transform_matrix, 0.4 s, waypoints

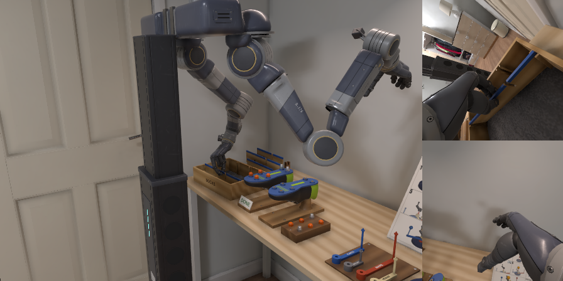R 521 -266 514, 23 54 -81, 97 -7 23, 96, tips 15 -12 123, 21 106 124, 4 106 125, -13 107 122, -28 104 102. L 290 392 72, 0 -36 -93, 99 11 -5, 0, tips 15 -39 124, 24 -53 125, 5 -53 125, -10 -43 56, -22 -42 51. Base. Camera -432 -1042 664, 41 87 -26, 90 -44 -4
right matrix: -0.070 0.970 0.232 0.521 0.841 -0.068 0.537 -0.266 0.537 0.233 -0.811 0.514; gripper: 0.096; thumb: 0.015 -0.012 0.123; index: 0.021 0.106 0.124; middle: 0.004 0.106 0.125; ring: -0.013 0.107 0.122; little: -0.028 0.104 0.102
left matrix: -0.122 0.992 -0.002 0.290 0.927 0.114 -0.357 0.392 -0.354 -0.046 -0.934 0.072; gripper: 0.000; thumb: 0.015 -0.039 0.124; index: 0.024 -0.053 0.125; middle: 0.005 -0.053 0.125; ring: -0.010 -0.043 0.056; little: -0.022 -0.042 0.051
base: 0.000 0.000 0.000

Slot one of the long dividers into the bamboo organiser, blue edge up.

right matrix: -0.070 0.970 0.233 0.520 0.841 -0.068 0.537 -0.265 0.537 0.234 -0.811 0.514
left matrix: -0.121 0.993 -0.001 0.290 0.922 0.112 -0.371 0.391 -0.368 -0.046 -0.929 0.064; gripper: 0.001; thumb: 0.017 -0.061 0.115; index: 0.021 -0.040 0.120; middle: 0.005 -0.042 0.119; little: -0.021 -0.041 0.051
